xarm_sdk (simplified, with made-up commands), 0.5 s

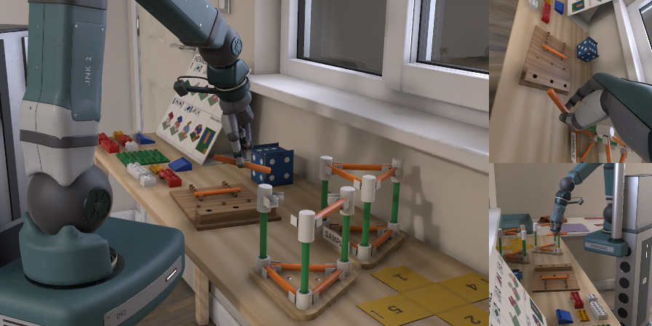R 137 415 915, 22 -19 -96, -16 96 -23, 1, tips 15 35 124, 16 57 125, 7 45 63. Base. Camera 611 -664 1248, -38 88 -28, 92 40 0
arm.set_servo_cartesian([137.3, 414.5, 914.6, -166.8, 10.5, -168.0])
arm.set_gripper_position(5)
arm.move_thumb(15.2, 35.3, 124.1)
arm.move_index(16.4, 57.2, 125.3)
arm.move_middle(6.8, 44.5, 63.2)
base.move(0.0, 0.0, 0.0)

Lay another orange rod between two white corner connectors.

arm.set_servo_cartesian([220.7, 319.4, 946.3, -165.4, 7.0, -190.8])
arm.set_gripper_position(0)
arm.move_thumb(16.5, 45.1, 120.9)
arm.move_index(17.7, 47.8, 122.0)
arm.move_middle(6.7, 44.6, 63.2)
base.move(0.1, 0.0, 0.0)
